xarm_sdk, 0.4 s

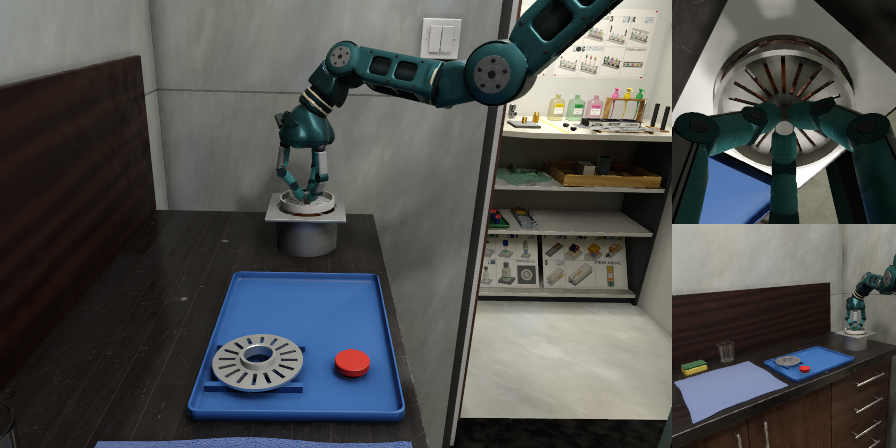R 616 -62 106, 0 0 -100, -88 -48 0, 8, tips 0 -12 152, 11 6 152, -11 6 152. Base. Camera 233 798 421, 33 -87 -37, -93 -36 3
arm.set_servo_cartesian([615.7, -61.6, 106.2, 179.9, 0.2, -61.6])
arm.set_gripper_position(47)
arm.move_thumb(0.0, -11.8, 152.0)
arm.move_index(10.8, 6.2, 152.0)
arm.move_middle(-11.2, 6.5, 151.8)
base.move(0.0, 0.0, 0.0)

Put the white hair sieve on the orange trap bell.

arm.set_servo_cartesian([615.9, -60.8, 84.2, 180.0, 0.2, -61.6])
arm.set_gripper_position(0)
arm.move_thumb(0.0, 2.7, 144.5)
arm.move_index(-7.1, -4.1, 140.1)
arm.move_middle(6.6, -3.7, 140.9)
